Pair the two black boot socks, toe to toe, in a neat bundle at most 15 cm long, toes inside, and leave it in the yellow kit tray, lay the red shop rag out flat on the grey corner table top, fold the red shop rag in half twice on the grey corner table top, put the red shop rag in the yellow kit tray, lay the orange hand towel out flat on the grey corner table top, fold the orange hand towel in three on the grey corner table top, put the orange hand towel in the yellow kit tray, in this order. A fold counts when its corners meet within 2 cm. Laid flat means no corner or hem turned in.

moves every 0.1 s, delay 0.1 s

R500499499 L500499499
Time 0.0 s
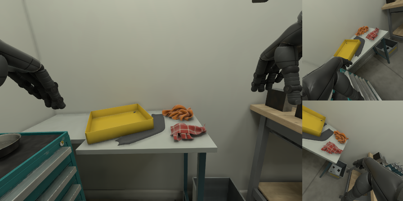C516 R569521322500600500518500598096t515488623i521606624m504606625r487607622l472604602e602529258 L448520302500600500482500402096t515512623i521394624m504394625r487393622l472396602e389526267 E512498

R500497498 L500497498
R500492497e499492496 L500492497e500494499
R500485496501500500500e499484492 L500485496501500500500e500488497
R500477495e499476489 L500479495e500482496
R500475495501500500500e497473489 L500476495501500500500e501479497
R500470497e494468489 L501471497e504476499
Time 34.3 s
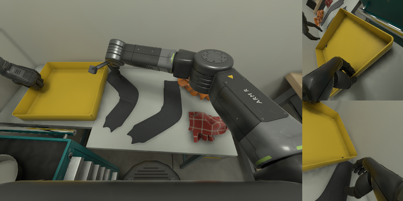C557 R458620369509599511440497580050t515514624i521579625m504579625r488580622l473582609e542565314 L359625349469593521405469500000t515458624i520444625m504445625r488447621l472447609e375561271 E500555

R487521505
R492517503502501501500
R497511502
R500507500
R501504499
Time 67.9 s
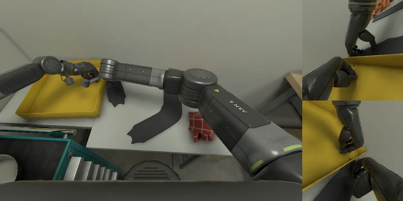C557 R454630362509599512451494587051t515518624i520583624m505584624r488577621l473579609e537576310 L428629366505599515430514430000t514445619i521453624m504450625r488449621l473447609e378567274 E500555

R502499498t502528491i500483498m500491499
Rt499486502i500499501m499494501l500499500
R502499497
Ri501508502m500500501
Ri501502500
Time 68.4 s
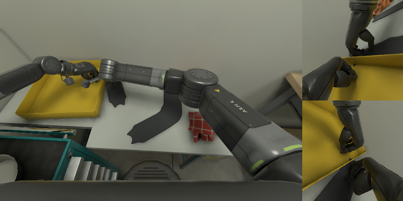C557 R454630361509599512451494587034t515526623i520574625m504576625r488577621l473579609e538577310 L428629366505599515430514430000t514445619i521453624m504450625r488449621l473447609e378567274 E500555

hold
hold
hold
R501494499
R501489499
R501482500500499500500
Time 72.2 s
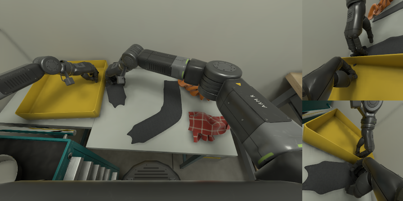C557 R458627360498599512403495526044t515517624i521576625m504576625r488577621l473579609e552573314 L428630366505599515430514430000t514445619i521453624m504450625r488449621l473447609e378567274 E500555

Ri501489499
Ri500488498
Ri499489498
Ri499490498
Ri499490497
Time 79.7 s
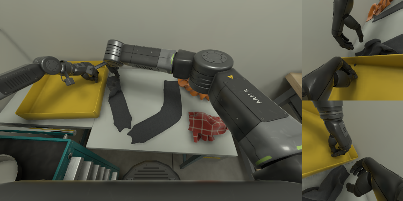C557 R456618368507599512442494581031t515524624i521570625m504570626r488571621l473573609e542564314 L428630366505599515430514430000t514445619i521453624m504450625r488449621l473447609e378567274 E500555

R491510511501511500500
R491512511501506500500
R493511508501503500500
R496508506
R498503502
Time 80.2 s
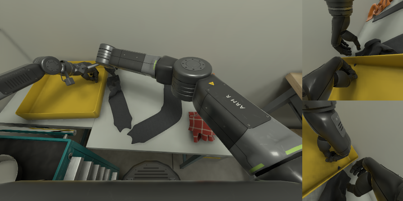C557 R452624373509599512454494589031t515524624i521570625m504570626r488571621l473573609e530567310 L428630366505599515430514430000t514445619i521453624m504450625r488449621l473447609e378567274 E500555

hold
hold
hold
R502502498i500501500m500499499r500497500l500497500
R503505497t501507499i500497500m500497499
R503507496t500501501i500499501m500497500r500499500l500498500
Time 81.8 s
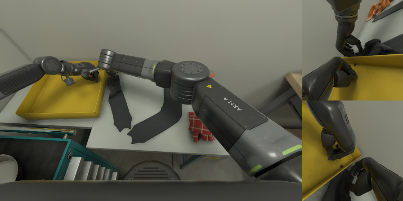C557 R452628373509599512454493589026t515526624i521567626m504568625r488568621l473570609e529570309 L428630366505599515430514430000t514445619i521453624m504450625r488449621l473447609e378567274 E500555

R501507498
R501506499
hold
hold
R502502499t501500501
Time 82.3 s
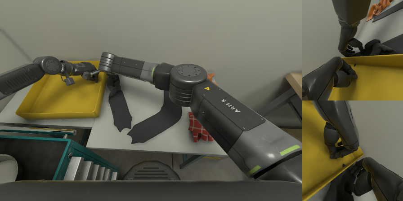C557 R451631373509599512454493589027t514526624i521567626m504568625r488568621l473570609e528571308 L428630366505599515430514430000t514445619i521453624m504450625r488449621l473447609e378567274 E500555

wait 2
Rt502502500i500497500m500497500r500498500l500497500
R502502500t501505500i500495500m500495500r500496500l500495500
R502502500500500500500i500494500m500495500r500496500
Rt501505500i500494500m500494500r500496500l500495500
Rt501504500i500494500m500494500r500496500l500495500
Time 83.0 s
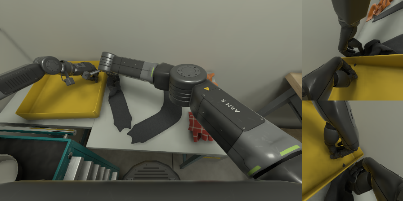C557 R451631373509599512454493589018t514530624i521563626m504563626r488564621l473566609e528571308 L428630366505599515430514430000t514445619i521453624m504450625r488449621l473447609e378567275 E500555

Rt501504500i500494500m500494500r500496500l500495500
Rt501504500i500494499m500494499r500495500l500495500
Rt501504500i500493499m500494499r500495500l500495500
Rt501504500i500494500m500495500r500495500l500495500
Rt501504500i500495500m500495500r500495500l500495500
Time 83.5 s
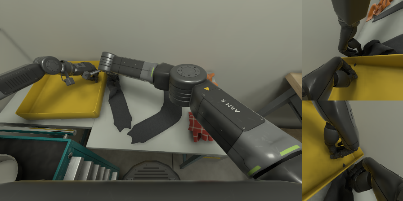C557 R451631373509599512454493589004t514535624i521555625m504554625r488558621l473558609e528571308 L428630366505599515430514430000t514445619i521453624m504450625r488449621l473447609e378567274 E500555

Rt501504500i500494499m500495500r500495500l500495500
Rt501505500i500494498m500494500r500495500l500495500
Rt501502499i500497499m500499499r500494500l500495500
Rt501510497i499493498m500496498
Rt502517494i498489496m501494497
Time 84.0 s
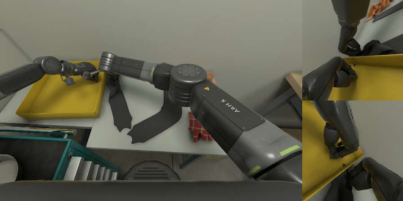C557 R451631373509599512454493589000t514537625i522551626m504550627r487550622l473550609e528571308 L428630366505599515430514430000t514445619i521453624m504450625r488449621l473447609e378567274 E500555

Rt503521493i498487495m501493497
hold
hold
R502498500501498500500
R501494500502495501500
R500488502503491502500e510493506
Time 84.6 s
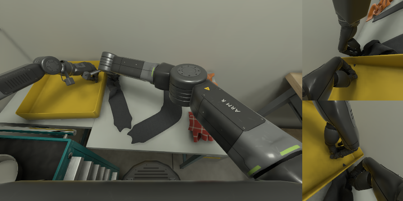C557 R451631373509599513453493588000t514538625i521551626m504550626r488547622l473549609e528571308 L428630366505599515430514430000t514445619i521453624m504450625r488449621l473447609e378567274 E500555

R499484502504489503500
R499483502504490502500
R499487500503492502500
hold
R501496500501498501500
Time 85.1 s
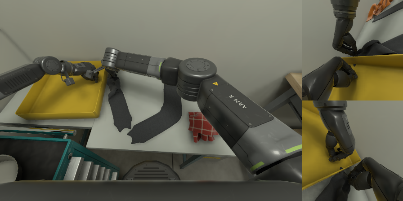C557 R450625374503598519441487579000t514538625i522551626m504549626r488547622l473549609e534568311 L428630366505599515430514430000t514445619i521453624m504450625r488449621l473447609e378567274 E500555

R501498499
hold
hold
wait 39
R500496499502497502500
R499493500504493503500
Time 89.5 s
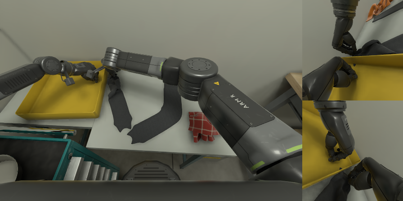C557 R450625374503598520440486579000t515538625i522551626m504549626r488547622l473549609e535568311 L428630366505599515430514430000t514445619i521453624m504450625r488449621l473447609e378567274 E500555

R499489501506489506500
R497486501508487507500
R497485502508487508500
R495485501507488507500
R494485501505489507500
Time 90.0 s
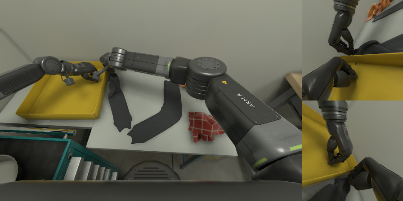C557 R448620376491595529430473566000t515538625i522551626m504549626r488547622l473549609e541569313 L428630366505599515430514430000t514445619i521453624m504450625r488449621l473447609e378567274 E500555

R493486500504490506500
R492486500504492505500
R493486500503494504500
R495489500502497503500
R496490500501498502500
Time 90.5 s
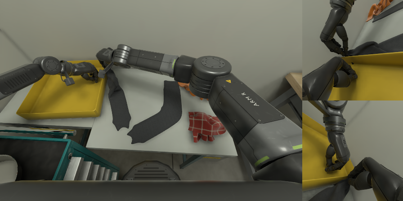C557 R444615377478592533424463553000t515538625i521550626m504549626r488547622l473549609e544568313 L428630366505599515430514430000t514445619i521453624m504450625r488449621l473447609e378567274 E500555

R496490499501498502500
R496489500
R497490500501499501500
R498491499501499501500
hold
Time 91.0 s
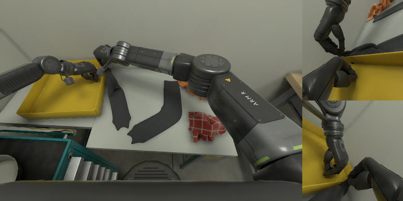C557 R441611377475591533423460550000t515538625i521550626m504549626r488547622l473549609e542567313 L428629366505599515430514430000t514445619i521453624m504450625r488449621l473447609e378567274 E500555

hold
R501497499
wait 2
R501494498
R501492498
R501488498500499501500e499493502
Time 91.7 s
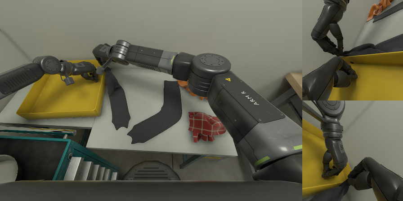C557 R441610377474590534423459549000t515538625i521550626m504549626r488547622l473549609e542567313 L428629366505599515430514430000t514445619i521453624m504450625r488449621l473447609e378567274 E500555

R500486499e500490501
R500484499e500490501
R500483498501500501500t502522492m500495497e501491501
R501482498501499501500
R502487499t503518493m500495498
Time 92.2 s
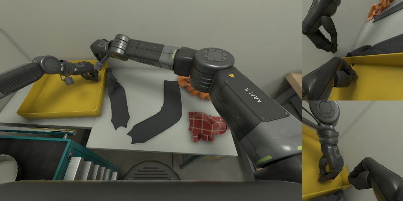C557 R440604377472590534423458548000t513541624i521545624m504547625r488547622l473549609e543563314 L428630366505599514430514430000t514445619i521453624m504450625r488449621l473447609e378567274 E500555

R502489499500499501500
R501488498
R501487498t503500500i500504501m500503500r500504500l500504500
R501487498
R501487499501499500500t502501500r500503500
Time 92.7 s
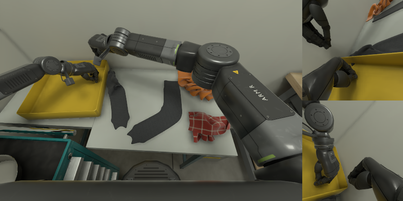C557 R440598377471589534423457547000t513540624i521547625m504549625r488549621l473550609e544560315 L428630366505599515430514430000t514445619i521453624m504450625r488449621l473447609e378567274 E500555

R501487499501499501500t503511497i500498499m501499499
R501488499t503513496m501497499
R501491498t503510497i500499499m500498499
Rm500498499
R501497499t503508498i499500500
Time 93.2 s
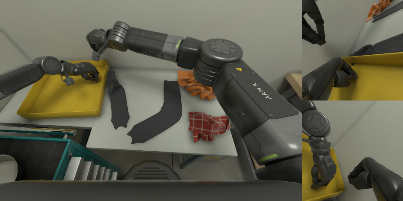C557 R440593377470589534423456546000t512541624i521547624m504550625r488551622l473553609e544557315 L428630366505599515430514430000t514445619i521453624m504450625r488449621l473447609e378567274 E500555

hold
hold
Rt504511496i500497499
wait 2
Rt504511496i500496498m500497498
hold
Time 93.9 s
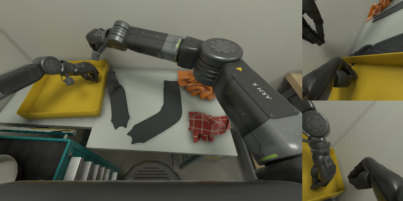C557 R440593377470589534423456546000t513542624i521549625m504551625r488551622l473553609e544557315 L428630366505599515430514430000t514445619i521453624m504450625r488449621l473447609e378567274 E500555

Rt504513495i499495497m500496498
Rt504516494i499493497m501495498
Rt504516494i499492497
R503501496500499500500t504510496i499497499m500500499r500504501l499504500
R506503493499499499500t502492500i500511501m500510500r500512501l498511501
R512508488497499499500t503481501i501524501m500519501r500523501l499521501
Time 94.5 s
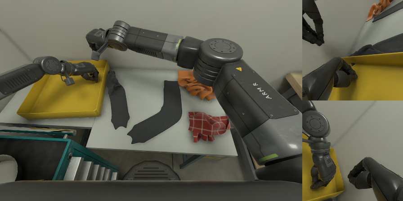C557 R440593377470589534423456546000t513544623i522549625m504551625r488552622l473553609e545557315 L428630366505599515430514430000t514445619i521453624m504450625r488449621l473447609e378567274 E500555

R518513483495499498500t502475502i501523501m500521501r500518500l500522500
R522518478493499498500t500479501i499515500m500513500r500509499l501515499
R523519476493498497500i499508499m500509499r500507499l501508499e523503502
R522519476493498497500
R521519477494498497500m500504500
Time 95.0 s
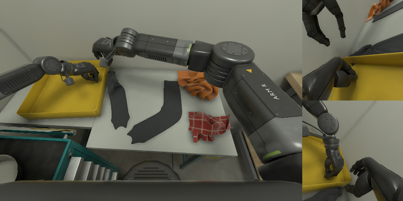C557 R448600369472592527421462548041t515518625i521574626m504574626r487573622l472579610e554560316 L428630366505599515430514430000t514445619i521453624m504450625r488449621l473447609e378567274 E500555

R519522479495499499500
R515523482497499501500
R510524485498499504500
R507523487499498505500
R505520491500499504500
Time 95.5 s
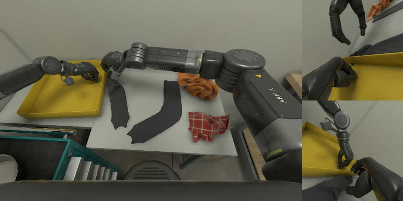C557 R456611360472594520419466548046t515517624i521577625m504577625r487578622l473580609e564566315 L427630366505599515430514430000t514445619i521453624m504450625r488449621l473447609e378567274 E500555

R504514493501499503500
R502507496
hold
hold
R501507499
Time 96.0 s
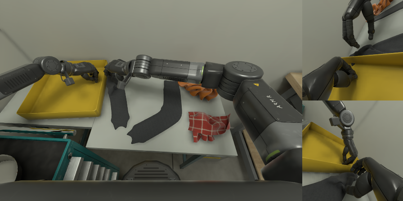C557 R457618358467592520420462547046t515517624i521577625m504577625r487578622l473580609e567573314 L427630366505599515430514430000t514445619i521453624m504450625r488449621l473447609e378567274 E500555

R501515499
R501523498
R501523498
R501519498e497510497
R502513498e498506498
